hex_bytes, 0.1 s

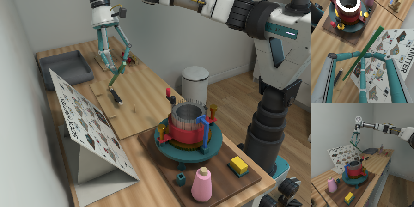R -143 369 701, 16 93 -32, -89 0 -45, 4, tips 0 -11 199, 4 6 197, -4 6 197. Base. Camera 648, -3 58 81, 100 5 0

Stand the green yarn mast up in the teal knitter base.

9367D58087F58EF7F9DCE8008008008047F37FF8007F07F5800800800
